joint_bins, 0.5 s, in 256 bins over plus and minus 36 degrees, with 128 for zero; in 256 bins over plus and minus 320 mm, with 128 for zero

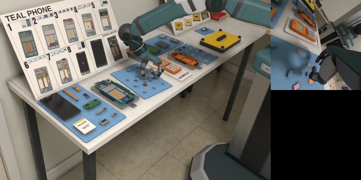R joints 50 69 55 95 160, 398 -404 824, 11 18 -98, -83 56 0, 7, tips 18 31 106, 18 63 108, 6 43 74. Torso joints 628. Base. Camera 1204 291 1507, -58 -57 -58, -73 68 7

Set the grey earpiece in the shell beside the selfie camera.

130 136 120 128 132 20 128 128 128 128 128 128 128 128 128 128 128 128 128
